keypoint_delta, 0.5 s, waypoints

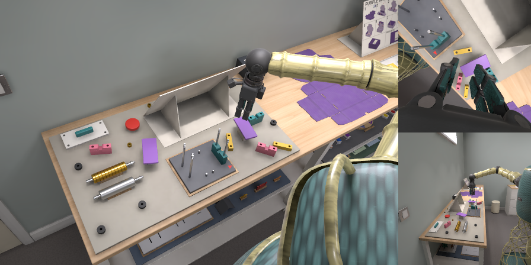R 255 883 829, -1 100 0, 39 1 92, 36. Base. Camera 1097, 8 78 62, 100 -10 0

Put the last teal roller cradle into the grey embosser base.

R546517556521500497480499505 B500500500
